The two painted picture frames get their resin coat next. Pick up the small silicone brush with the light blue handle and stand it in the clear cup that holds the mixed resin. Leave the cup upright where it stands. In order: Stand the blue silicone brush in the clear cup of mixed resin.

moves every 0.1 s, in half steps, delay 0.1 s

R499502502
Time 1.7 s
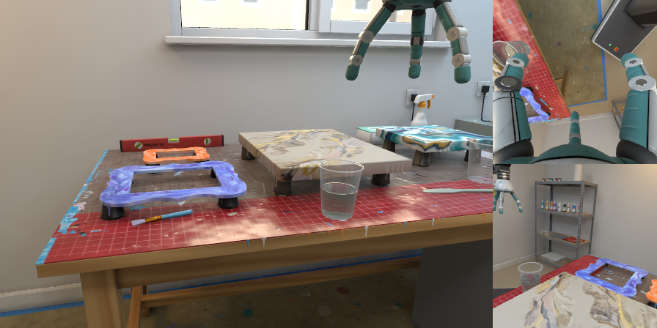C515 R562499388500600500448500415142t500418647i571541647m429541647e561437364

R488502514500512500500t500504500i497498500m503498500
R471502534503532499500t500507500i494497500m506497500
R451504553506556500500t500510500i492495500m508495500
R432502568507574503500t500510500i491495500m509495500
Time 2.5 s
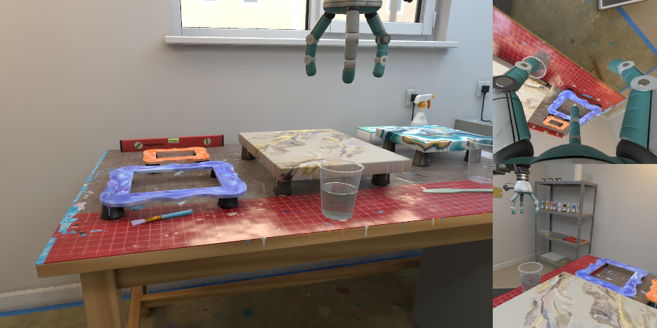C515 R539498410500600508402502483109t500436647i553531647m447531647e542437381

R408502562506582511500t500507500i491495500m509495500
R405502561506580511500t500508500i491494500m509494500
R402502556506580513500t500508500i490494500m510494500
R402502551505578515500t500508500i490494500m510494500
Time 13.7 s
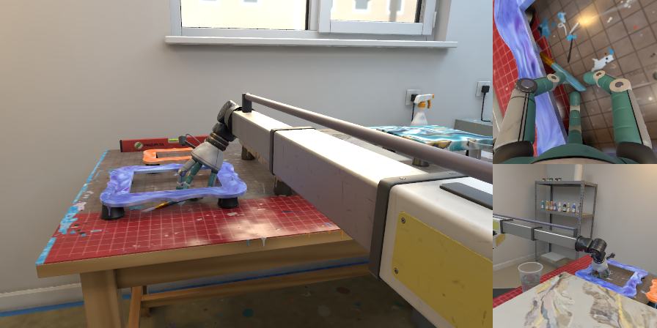C515 R461584482447581476553554565029t500475647i521512647m483507644e499535473

Rm494506503
Ri500502500m491510505
R495508502i501503500m490511506
Rm488513506
R494508500m487515507
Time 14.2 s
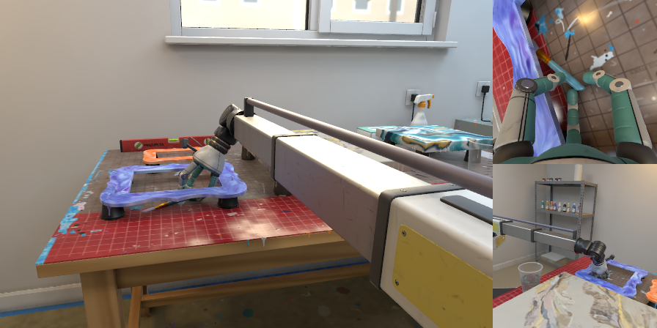C515 R461584482447581475553555565028t500475647i521511646m484504643e499535473

R492510499501502498500i501503501m486516507
R490512498499502497500t500502500i500501501m491512507
R490512498499500497500t500506500i496499501m497506505
Rt500509500i493497501m501503505
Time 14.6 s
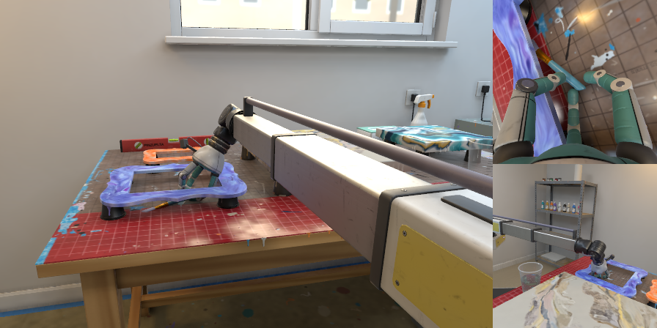C515 R461584481448582475554554564024t500477647i522509646m487504642e498535473

Rt500506500i490497501m499505505
Rt500506500i495501501m500505504
Rt500500499i494501500m499504503
Rt500503498i495501498m499504501
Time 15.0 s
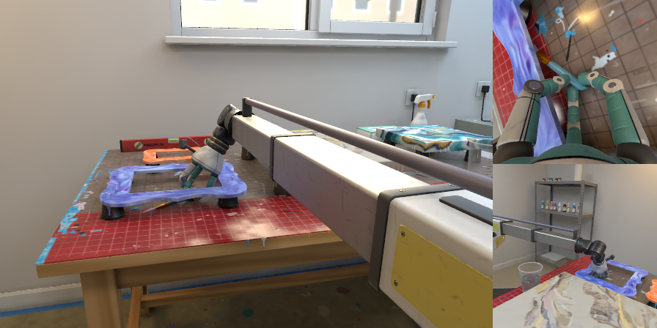C515 R461585481448582475554554565013t500483647i516505647m490502644e498535473

Rt500506497i491499496m503502499
Ri492500497
R495508502i493499497
Rm503501500
hold
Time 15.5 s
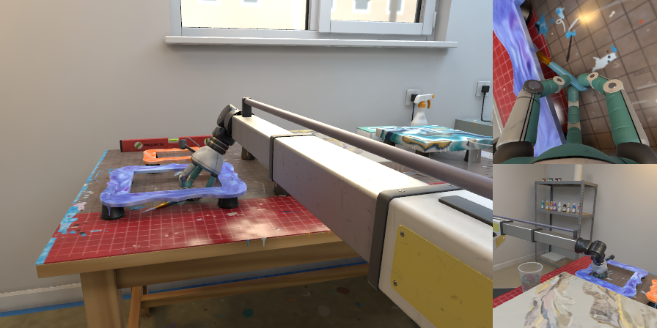C515 R460585481448581475554554565011t500484646i514506646m491503643e498535473

hold
R496506509499506502500
R496504516500512504500
R498502521499518504500
R497500523495522502500t500502499i494498497m505500498
